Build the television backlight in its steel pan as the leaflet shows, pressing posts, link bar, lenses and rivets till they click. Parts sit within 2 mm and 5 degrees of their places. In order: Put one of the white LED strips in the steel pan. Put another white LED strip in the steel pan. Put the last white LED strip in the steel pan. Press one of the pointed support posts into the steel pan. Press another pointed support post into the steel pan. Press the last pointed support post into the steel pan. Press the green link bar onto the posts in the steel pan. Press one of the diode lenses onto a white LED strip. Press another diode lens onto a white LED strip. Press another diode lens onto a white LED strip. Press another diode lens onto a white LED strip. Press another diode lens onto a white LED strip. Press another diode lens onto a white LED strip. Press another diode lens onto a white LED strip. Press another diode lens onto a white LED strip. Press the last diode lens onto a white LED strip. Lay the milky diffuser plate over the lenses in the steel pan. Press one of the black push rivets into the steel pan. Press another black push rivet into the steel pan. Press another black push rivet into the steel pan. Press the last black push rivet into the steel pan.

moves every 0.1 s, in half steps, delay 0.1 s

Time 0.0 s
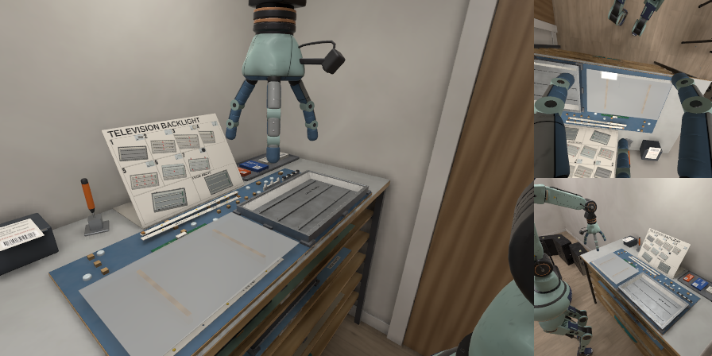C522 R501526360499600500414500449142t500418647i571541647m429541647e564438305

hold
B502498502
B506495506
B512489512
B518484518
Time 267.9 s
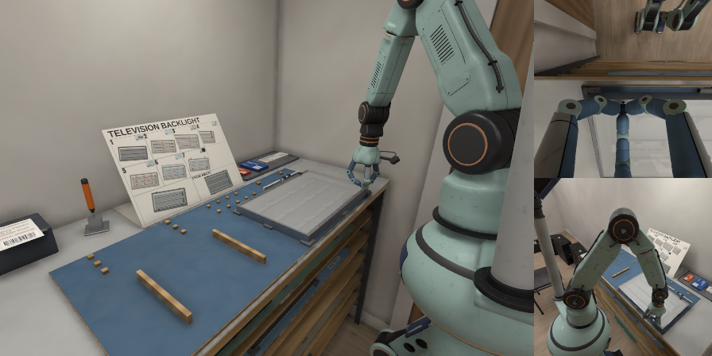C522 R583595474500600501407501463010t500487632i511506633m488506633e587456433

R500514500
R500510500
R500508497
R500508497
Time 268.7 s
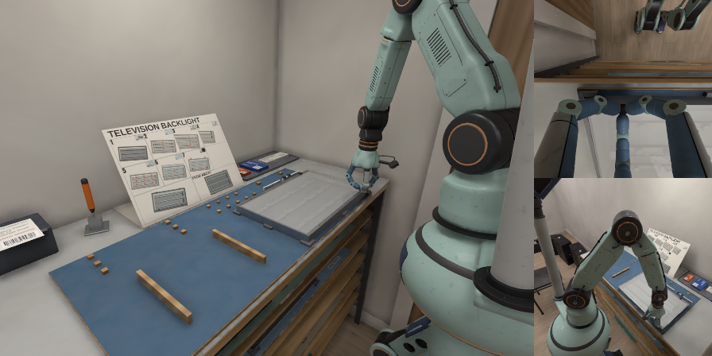C522 R582599473500600501407501463010t500487632i511506633m488506633e586458436

hold
R501504498
R501508498
R501512498
R501516498
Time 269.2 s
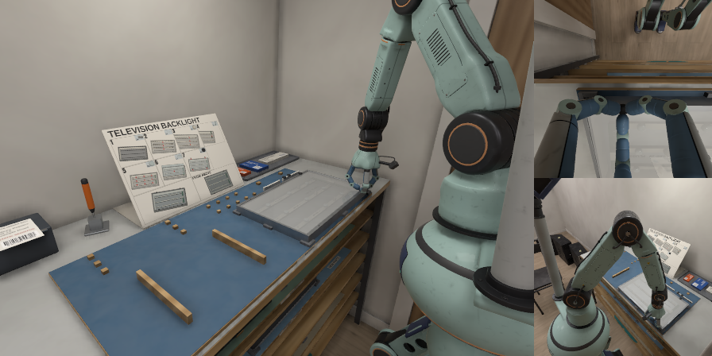C522 R582600473500600501407501463010t500487632i511506633m488506633e586458436

R501520498
R501524498i487492490
R501528498
R501532498
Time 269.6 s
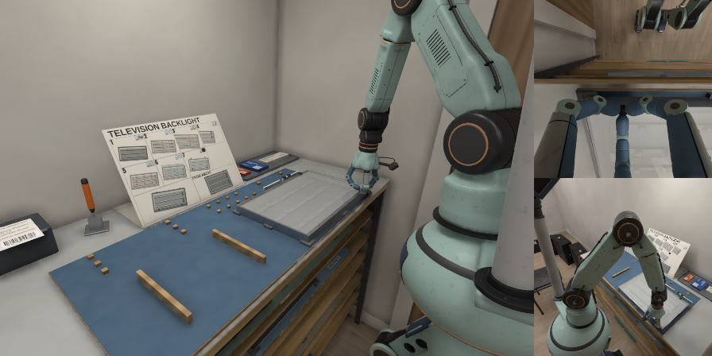C522 R582600473500600502407501463011t500487631i511507631m487506631e586459437

hold
hold
R501516498
R501506498
R501498498
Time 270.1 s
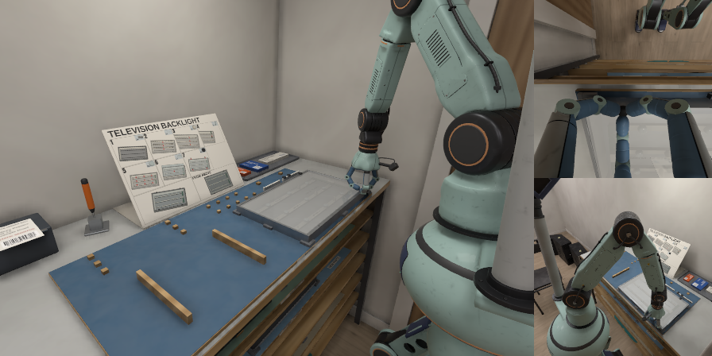C522 R582601474500600502407501463011t500487630i511507630m487507631e586459437

R501494498
R501494498
hold
hold
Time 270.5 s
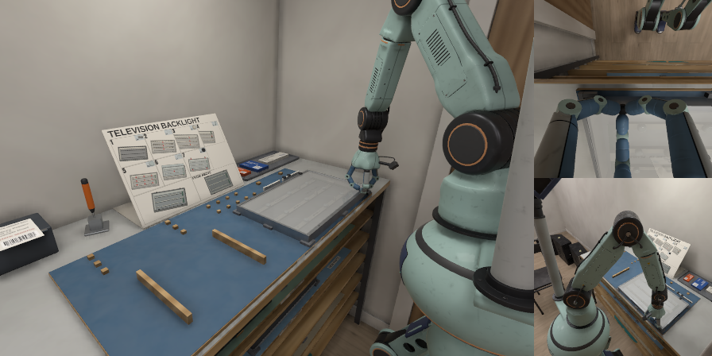C522 R582600473500600501407500463010t500487633i511506633m488506633e586458436

hold
R500498500t500505497i493496495m508496495
R500500500t500500499i499500500m501500500
Rt500498500i502501500m498501500
R500498500t500495500i504502500m496502500
R499488502t500493500i507504500m493504500
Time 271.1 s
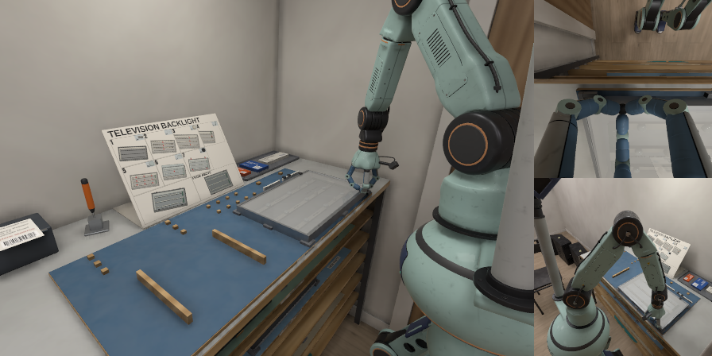C522 R582600473500600501407501463013t500485633i512507633m487507633e586458436

R492476507m495503500
R470478522i503502500
R448488538i501501500m500501500
R430496552
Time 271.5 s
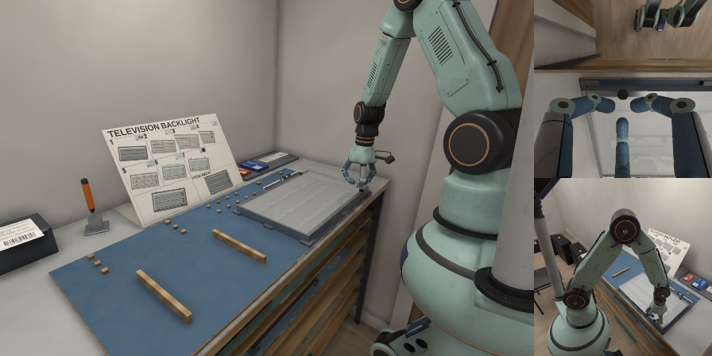C522 R576595478500600501407501463024t500480632i517510633m482509633e584458435

R420500557
R416500559
R418500560
R417500562
